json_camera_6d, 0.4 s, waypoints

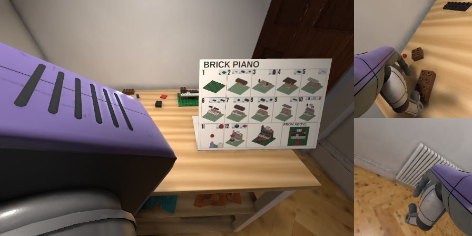R 527 272 -224, 1 76 64, 98 11 -14, 7, tips 17 31 107, 18 63 108, 6 44 74, -10 40 66. L -494 118 406, 1 77 64, 83 35 -43, 23, tips 17 -20 106, 16 -73 107, 6 -43 74, -10 -40 66. Base. Head 60 40. Camera 391, 0 -76 -64
{"right": {"position": [0.527, 0.272, -0.224], "rotation": [0.179, -0.635, 0.752, 0.984, 0.111, -0.140], "gripper": 0.007, "thumb": [0.017, 0.031, 0.107], "index": [0.018, 0.063, 0.108], "middle": [0.006, 0.044, 0.074], "ring": [-0.010, 0.040, 0.066]}, "left": {"position": [-0.494, 0.118, 0.406], "rotation": [0.551, -0.538, 0.638, 0.835, 0.349, -0.426], "gripper": 0.023, "thumb": [0.017, -0.020, 0.106], "index": [0.016, -0.073, 0.107], "middle": [0.006, -0.043, 0.074], "ring": [-0.010, -0.040, 0.066]}, "base": [0.000, 0.000, 0.000], "head": [1.046, 0.700]}

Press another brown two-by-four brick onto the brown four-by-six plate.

{"right": {"position": [0.527, 0.273, -0.224], "rotation": [0.179, -0.635, 0.752, 0.984, 0.111, -0.140], "gripper": 0.006, "thumb": [0.017, 0.032, 0.106], "index": [0.018, 0.063, 0.108], "middle": [0.006, 0.044, 0.073], "ring": [-0.010, 0.040, 0.065]}, "left": {"position": [-0.490, 0.126, 0.430], "rotation": [0.552, -0.538, 0.638, 0.834, 0.349, -0.427], "gripper": 0.018, "thumb": [0.017, -0.025, 0.106], "index": [0.017, -0.069, 0.107], "middle": [0.006, -0.044, 0.073], "ring": [-0.010, -0.041, 0.065]}, "base": [0.000, 0.000, 0.000], "head": [1.046, 0.700]}
